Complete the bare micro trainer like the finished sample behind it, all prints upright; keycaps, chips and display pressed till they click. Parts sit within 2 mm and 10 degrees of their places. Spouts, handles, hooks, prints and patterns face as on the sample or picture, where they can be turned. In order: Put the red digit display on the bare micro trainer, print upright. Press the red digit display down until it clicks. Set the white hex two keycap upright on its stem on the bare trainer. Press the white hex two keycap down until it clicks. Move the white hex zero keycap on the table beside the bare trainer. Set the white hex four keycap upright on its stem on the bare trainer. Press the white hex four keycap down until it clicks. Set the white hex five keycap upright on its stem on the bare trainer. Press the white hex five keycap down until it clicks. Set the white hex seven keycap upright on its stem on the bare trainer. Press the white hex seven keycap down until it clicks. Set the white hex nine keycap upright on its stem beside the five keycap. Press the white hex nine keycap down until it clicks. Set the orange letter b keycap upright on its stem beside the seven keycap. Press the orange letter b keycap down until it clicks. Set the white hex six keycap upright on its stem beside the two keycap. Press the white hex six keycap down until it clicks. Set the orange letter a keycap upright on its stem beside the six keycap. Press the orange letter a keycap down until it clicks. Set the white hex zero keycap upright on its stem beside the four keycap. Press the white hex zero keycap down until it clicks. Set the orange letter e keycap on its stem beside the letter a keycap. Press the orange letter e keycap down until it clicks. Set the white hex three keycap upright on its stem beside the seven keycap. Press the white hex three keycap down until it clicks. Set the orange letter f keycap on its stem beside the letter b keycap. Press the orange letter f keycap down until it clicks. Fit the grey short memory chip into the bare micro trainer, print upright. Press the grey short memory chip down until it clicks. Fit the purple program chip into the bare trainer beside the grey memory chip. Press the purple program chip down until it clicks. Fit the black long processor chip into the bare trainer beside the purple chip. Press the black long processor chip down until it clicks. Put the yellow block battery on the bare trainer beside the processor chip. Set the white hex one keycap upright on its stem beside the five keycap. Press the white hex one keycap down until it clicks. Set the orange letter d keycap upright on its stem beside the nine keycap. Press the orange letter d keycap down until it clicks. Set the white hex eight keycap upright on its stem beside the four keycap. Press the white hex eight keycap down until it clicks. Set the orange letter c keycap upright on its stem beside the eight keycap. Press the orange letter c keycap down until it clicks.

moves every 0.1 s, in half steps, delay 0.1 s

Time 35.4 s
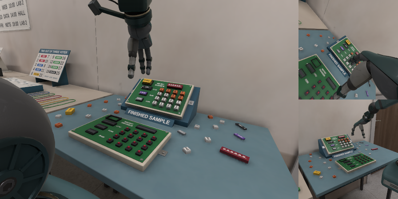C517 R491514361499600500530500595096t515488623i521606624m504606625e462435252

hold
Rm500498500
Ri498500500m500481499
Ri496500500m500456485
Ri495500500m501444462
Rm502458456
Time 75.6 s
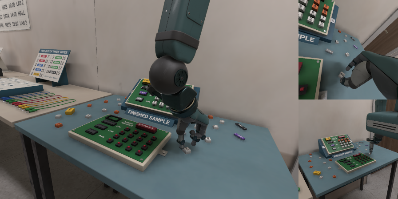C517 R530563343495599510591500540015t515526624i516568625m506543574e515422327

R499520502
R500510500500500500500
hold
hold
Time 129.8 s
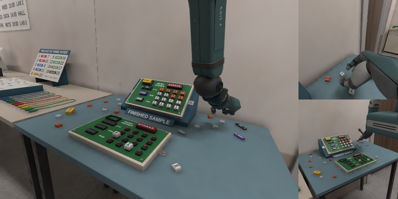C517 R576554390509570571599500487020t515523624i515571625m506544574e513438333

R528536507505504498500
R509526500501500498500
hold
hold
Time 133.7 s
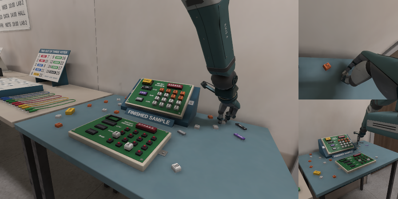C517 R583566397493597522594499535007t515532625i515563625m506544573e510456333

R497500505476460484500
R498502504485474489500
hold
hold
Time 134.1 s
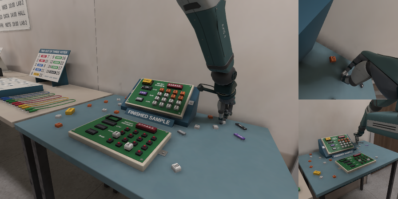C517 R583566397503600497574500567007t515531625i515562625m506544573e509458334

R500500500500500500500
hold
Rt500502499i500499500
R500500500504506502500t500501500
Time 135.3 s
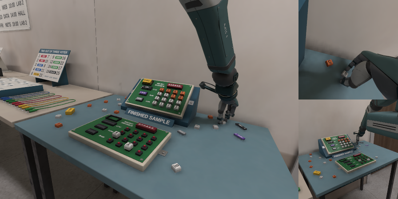C517 R583566397495599509587500550016t515525625i515567625m506544573e510457333

R502500501500500500500
hold
R500500500
R498500499502502501500t500507499i500495500
R502500496507512503500
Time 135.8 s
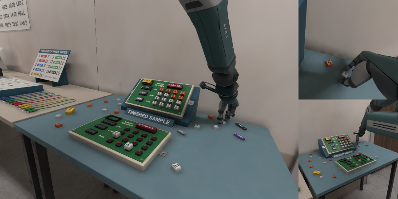C517 R584566397495599509587500550016t515526625i515568625m506544574e510457333

R503500495513518506500i500495500
R503500495511516505500t500504500i500495500
Rt500503500i500495500
Rt500501500
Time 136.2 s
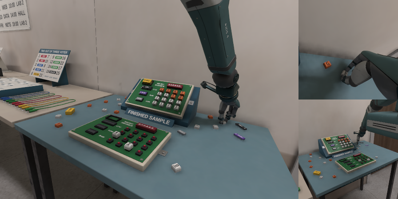C517 R584566397493599515591500542007t515532624i515564626m506544574e511456333

R500500500498498499500t500499500i500499499
R499500502495492497500m500500499
R499500502491486496500
R498502504484474492500
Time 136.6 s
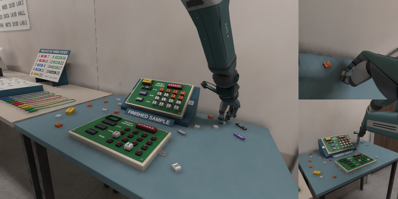C517 R584566397493599515590500543007t515531625i515561625m506544574e511456333

R497502505477464487500t500502499m500500499
R497502505476458482500
R497502505476458480500i500499500
R498500504483466485500t500501500
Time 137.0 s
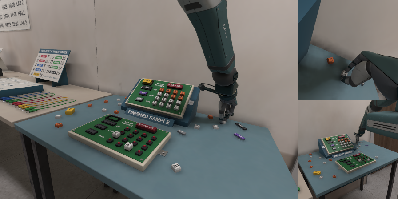C517 R584566397500600500579500562006t515532624i515562625m506544573e509458334

R496500503487478489500
hold
hold
R500500500500500500500
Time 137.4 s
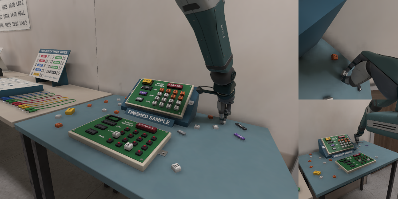C517 R584566397509599492567500575006t515532624i515561625m506544573e509458334

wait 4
R500496500
R498490499
R491470496
R480450491
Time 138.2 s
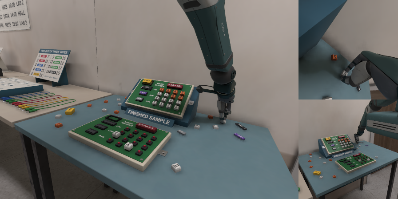C517 R584565397509599492567500575006t515532624i515561625m506544573e509457334

R454438476500498500500
R421442460
R393460445501498503500
R377484437501498503500
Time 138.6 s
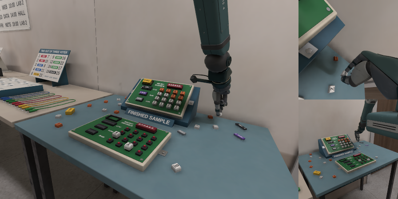C517 R575555393510599492566499575006t515532624i515561625m506544573e510434336

R370500433501496503500
R370502433
R370502433500496504500
R370502433500494504500
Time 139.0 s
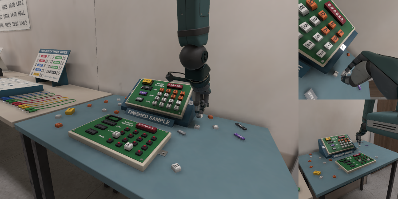C517 R546552378509599494564499577006t515532624i515561625m506544573e506418337

R369502435500494504500
R371502436501492503500
R371502436501490503500
R369502435501490503500
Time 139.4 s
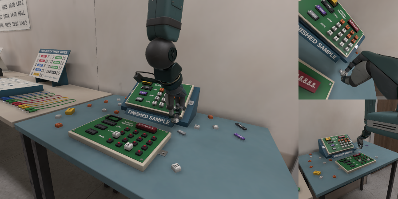C517 R523552366508600495561499579006t515532624i515561625m506544573e501412340

R369502435500488504500
R373502437500486504500
R385502443501486503500
R404504454501486503500
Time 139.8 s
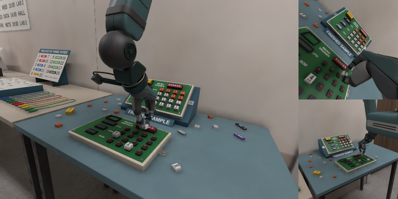C517 R494552351507600496553500585006t515532624i515561625m506544573e495414346

R437516470499490502500
R467526486499494502500
R488520497
hold
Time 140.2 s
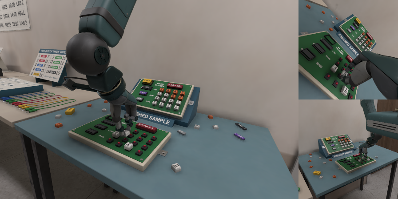C517 R483556346506600497548500588006t515532624i515561625m506544573e491422352

hold
R500500500
hold
hold
R499504502
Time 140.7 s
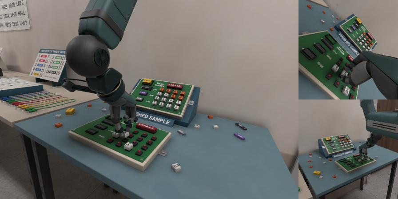C517 R483556346506600497548500588006t515532624i515561625m506544573e491423352

R499508502
R500512500
R500512500
R500508500
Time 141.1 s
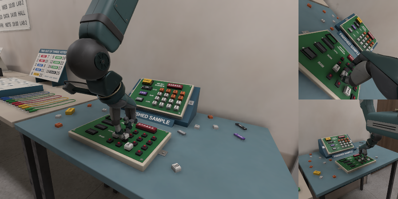C517 R483558346506600497548500588006t515532624i515561625m506544573e491425352

hold
Rt501501500
hold
hold
R501500498t500501500i500499500
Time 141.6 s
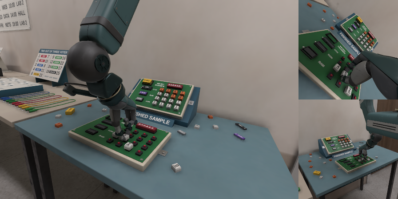C517 R483559346506600497548500588006t515532624i515561625m506544573e491426352

Rt500499500i500501500
R501492498t500496500i500503500
R499484497501502503500t500494500i500506500
R495478493503516512500t500491500i500510500m500500501
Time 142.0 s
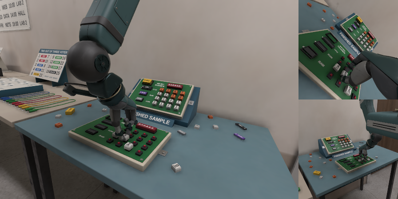C517 R483558346506600497548500588008t515531624i515562625m506544573e491426352

R490478484505532522500i500508500
R486486478505544531500
R484496477505546531500
R489504486503530521500
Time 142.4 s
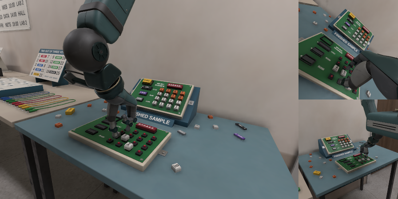C517 R480554343492600499563506577021t515522624i516572625m506544574e492421351

R495510493500512509500
R500518500
R502524501
R500524500
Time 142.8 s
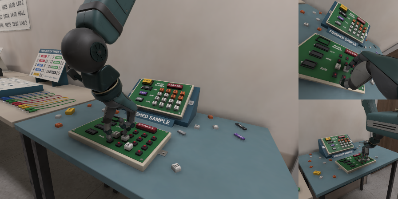C517 R478556341483598502573511568021t515522624i516571625m506544574e492423351

R499526497
R497526496i499504502
Ri498506502
Ri498508503m500500501
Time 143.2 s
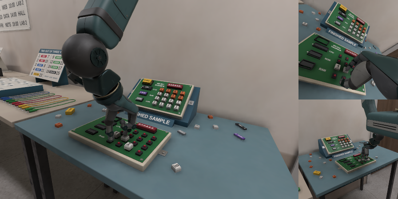C517 R479557342484599504573509568019t515522624i516567623m506544574e493425351

Ri497509503
Ri497511503
Ri497512503
R494522495t500504500i498505503
R494508495t500502500i499505502m500500499
R495492496t500502500i499503501
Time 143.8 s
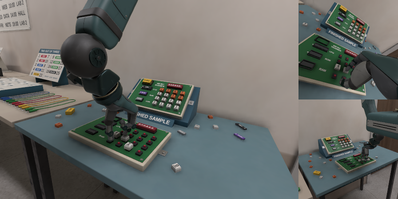C517 R479557342485599505573508568018t515522624i516567624m506544574e493425351

R497482496t500502500i499500500m500500498
R503476499497500501500i500498500
R522482510499500497500
R548492525496498494500m500500502
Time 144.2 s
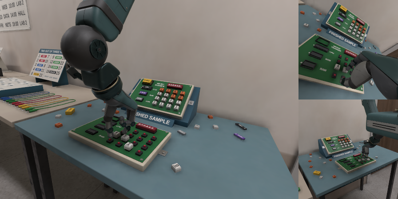C517 R479554341483599503573511568016t515525624i515569625m506544573e492420350

R577498539496496489500m500500502
R597500547495492487500
R614500554495490482500
R623498559493488481500
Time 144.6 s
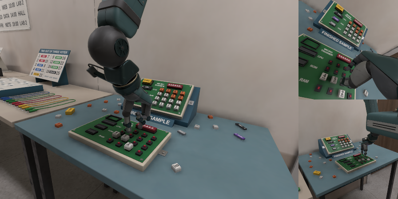C517 R493553348490599500571507570015t515526624i515568626m506544574e496414345

R626498560492486480500
R626500560492484480500
R626500560492482480500
R627500559492482480500
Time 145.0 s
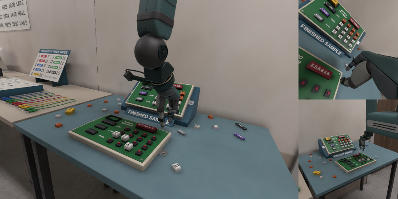C517 R518553361503600494565502576015t515526624i515568626m506544574e501411339

R624500560490482480500
R623500559490480480500
R623500559490480480500
R621502558490482480500
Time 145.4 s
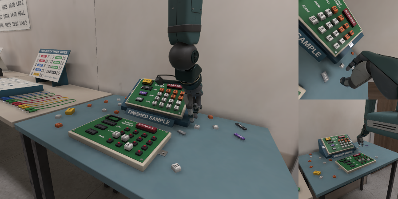C517 R544553373517598489554500584015t515526624i515568626m506544574e505415337

R605512550493484483500
R581522539494490488500
R549530523496494494500
R522532510
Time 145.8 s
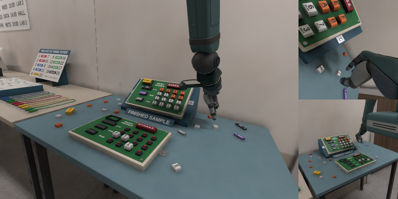C517 R564554382529595485545500589015t515526624i515568626m506544574e509426336

R505522504501500498500
R499510502
hold
hold
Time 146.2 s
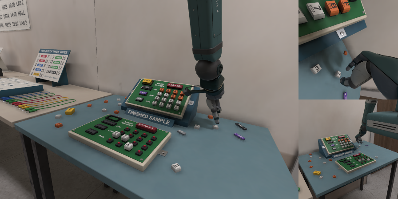C517 R569559384531594485543500590015t515526624i515568626m506544574e510432336

hold
R500502500499494493500
R497506501496486485500
R493514501492472470500
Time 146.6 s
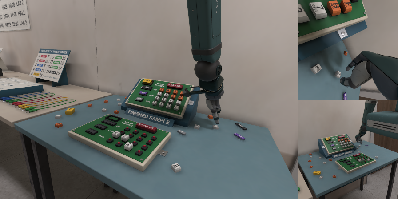C517 R569559385534593485541499591015t515526624i515568626m506544574e510432336

R489520499489462459500
R489526499488462456500
R493528501488470461500
R496526500493482477500
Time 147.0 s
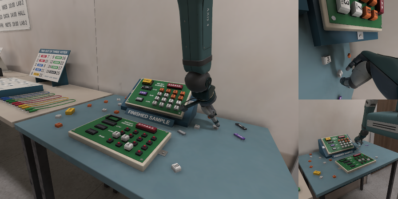C517 R569563385560579490518499598015t515526624i515568626m506544574e509437338

R498520499
R500508500499498497500
R498504499
R499500502500500500500
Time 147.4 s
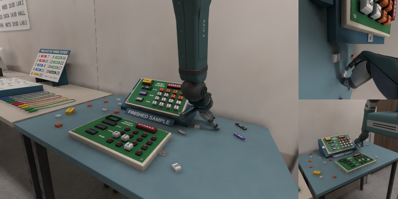C517 R568566385567574492512500599015t515526624i515568626m506544574e508443338

hold
R500500500
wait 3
R501498498501502503500t500505500i500494500
hold
